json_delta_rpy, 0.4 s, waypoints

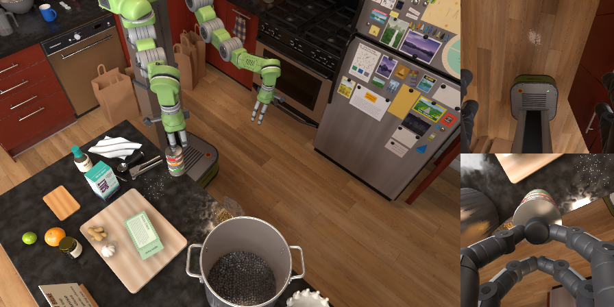R 586 -549 469, 10 -6 -99, -81 58 -12, 19, tips 19 -17 146, 18 18 146, -18 5 143, -18 -5 143. L 635 -17 221, 0 0 -100, 0 -100 0, 126, tips 18 74 147, 18 -74 147, -18 -74 147, -18 74 147. Base. Camera 1119 -1020 1324, -34 50 -79, 82 58 2

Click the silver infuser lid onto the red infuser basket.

{"right": {"position": {"x": 1.2, "y": 0.1, "z": 0.3}, "rotation": {"roll": -0.1, "pitch": 0.1, "yaw": 0.0}, "grip": 0.03, "thumb": {"thumb_x": 0.0, "thumb_y": 21.8, "thumb_z": -9.8}, "index": {"index_x": 0.0, "index_y": -31.7, "index_z": -15.8}, "middle": {"middle_x": 0.0, "middle_y": -21.5, "middle_z": -12.7}, "ring": {"ring_x": 0.0, "ring_y": 21.5, "ring_z": -12.6}}, "left": {"position": {"x": 1.0, "y": 0.0, "z": -0.6}, "rotation": {"roll": -0.1, "pitch": 0.0, "yaw": 0.0}}, "base": {"forward": 87.8, "left": -6.8, "turn_left": -1.5}}
